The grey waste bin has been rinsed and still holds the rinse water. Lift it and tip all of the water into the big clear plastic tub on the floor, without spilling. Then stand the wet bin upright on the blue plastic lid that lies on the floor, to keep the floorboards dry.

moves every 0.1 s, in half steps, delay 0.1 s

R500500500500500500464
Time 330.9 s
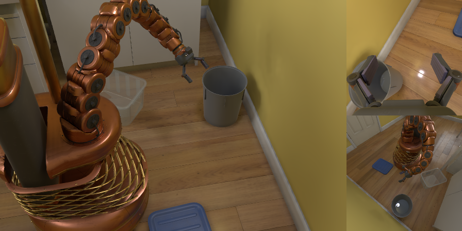C548 R534805585563560452428523434096e465720593

R502504510498494500500
R502514526496486503500
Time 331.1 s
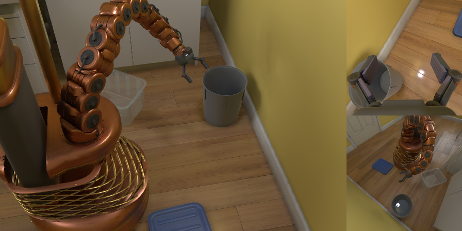C548 R534805586564560452428523434092e465720593

R505524542496478503500
R504530552495474505500
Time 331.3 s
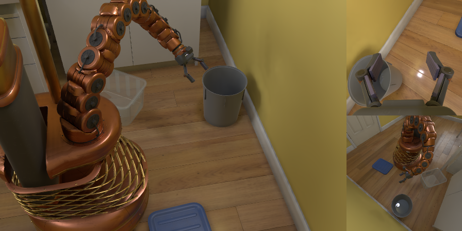C548 R534807589566560455432521430077e465721594

R504536560493468505500
R505542568493462507500
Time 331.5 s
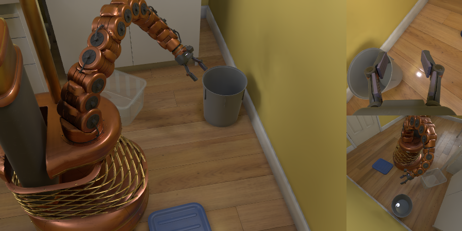C548 R535810595569560460439518423060e464724595

R506542572493460507500
R506540572493462507500
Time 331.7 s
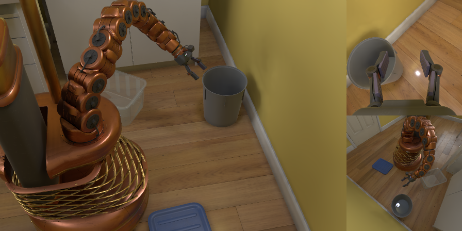C548 R536815602573561468450514415060e463728597

R504542572493460507500
R504542572495460507500
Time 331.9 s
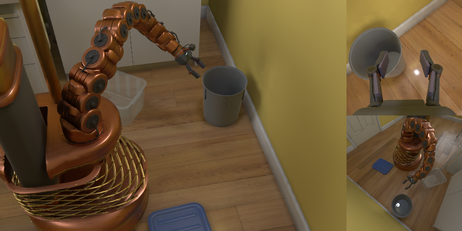C548 R536819610575562475461511408060e463732599

R503540568495460507500
R504540564493460507500
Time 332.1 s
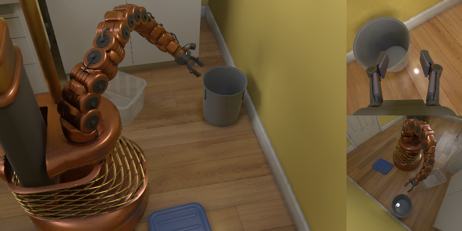C548 R537823618576563484474507404060e463736600

R504540562493458507500
R504538560493458507500
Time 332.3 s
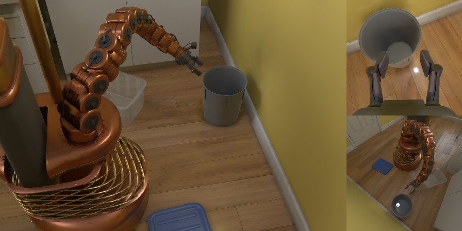C548 R537828624576565493488504401060e464739600

R505538558495460507500
R507536556495460507500
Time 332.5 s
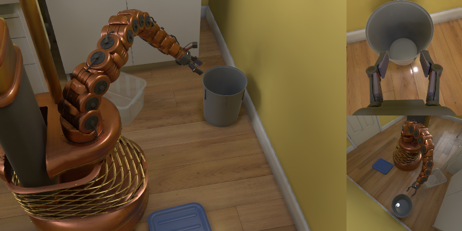C548 R537832631575566502502500400060e466742600

R508532549493460507500
R507532545493460507500
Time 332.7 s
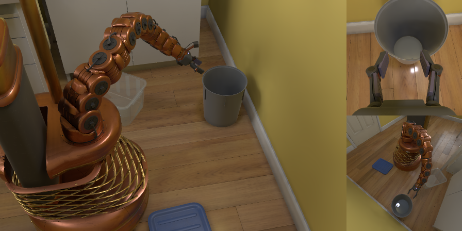C548 R538835636572568510516498401060e469745600

R510534539493460507500
R510534535495460507500
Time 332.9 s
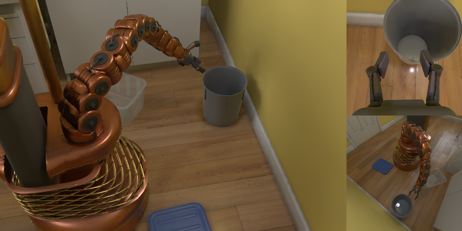C548 R539839641569570517529495404060e472747599

R511526529495462507500
R510520523495466507500
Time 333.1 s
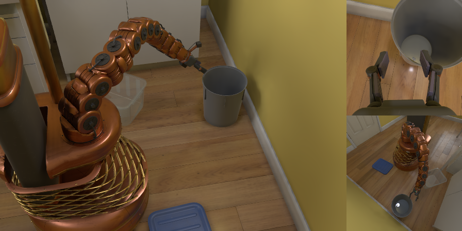C548 R540843644564572525542494409060e476750598

R512516514497474505500
R510512511499478504500
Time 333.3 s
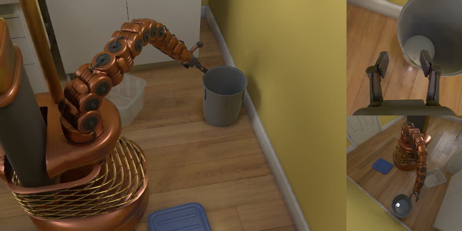C548 R541845646560574530552492415060e480751597

R509506505498486502500
R504502501
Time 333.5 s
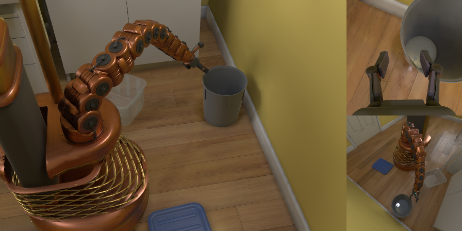C548 R542846647557575533557492418060e483752595

hold
R500500500
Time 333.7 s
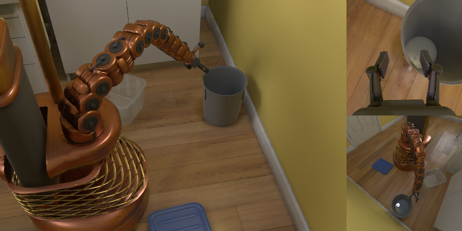C548 R542846647556575533558492419060e484752595

hold
R503504504
R514520512
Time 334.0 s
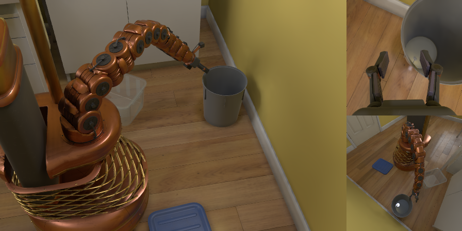C548 R542846647556575534558492419060e484752595

R528538520
R538552522
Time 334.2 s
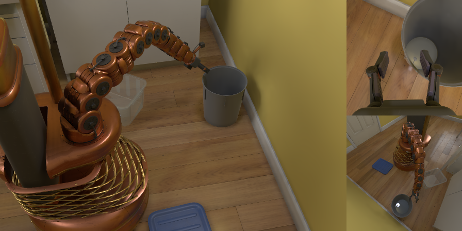C548 R544847649556575534559492419060e485754596

R543552525
R542552522
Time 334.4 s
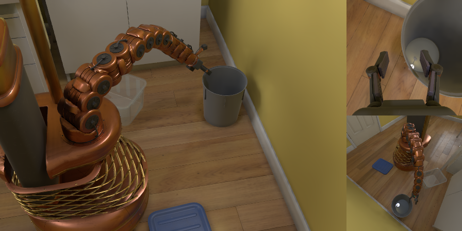C548 R547853651556576533558492419060e487761597

R540542524
R533538519
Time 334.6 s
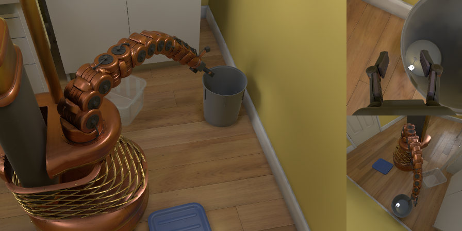C548 R551859653556576533558492419060e490769597

R523528515
R513514508
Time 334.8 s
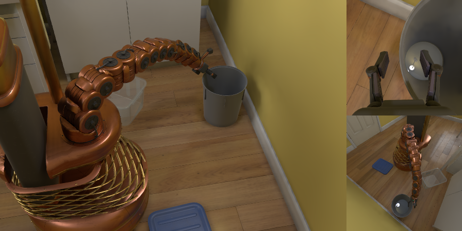C548 R555863655556576533558492419060e492777596

hold
hold
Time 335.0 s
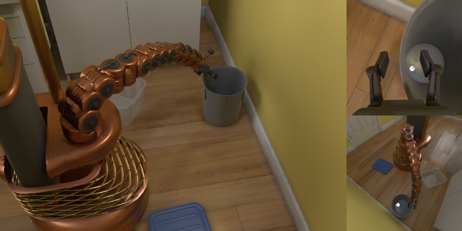C548 R556864656556576533558492419060e492781596

R500502500
hold
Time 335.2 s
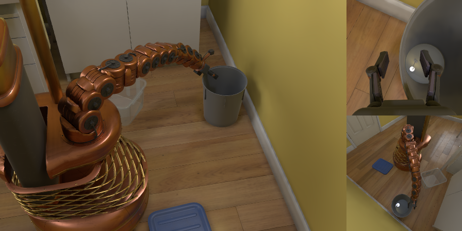C548 R556864656556576534559492419060e492781596

hold
R500498500500498500460
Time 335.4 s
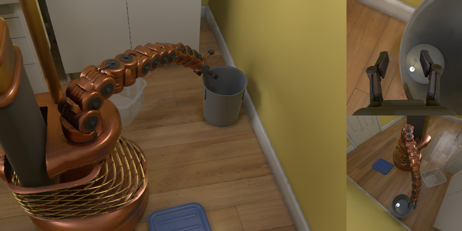C548 R556865656556575534558492419060e492781596

R500498498500498500460
R500500498500500500460
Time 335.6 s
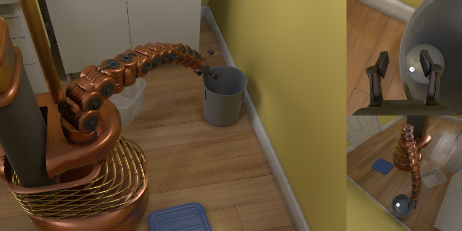C548 R556865656556575534559492420059e492781596

R498500500500500500460
R500500502500500500460
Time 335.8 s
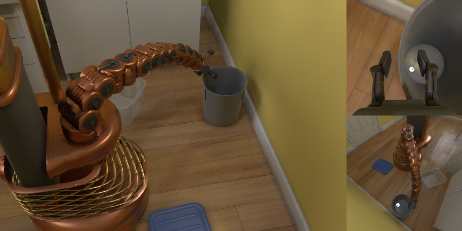C548 R556865656556575534559492420046e492781596

R500500500500500500462
hold
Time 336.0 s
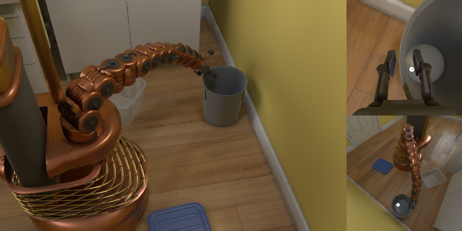C548 R556865656556575534559492420029e492781596

hold
hold
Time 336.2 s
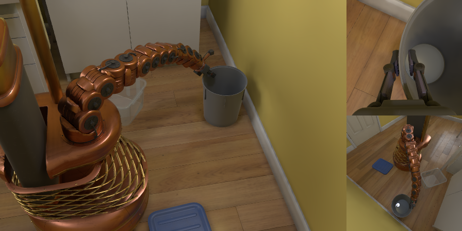C548 R556865656556575534559492420011e492781596

hold
hold
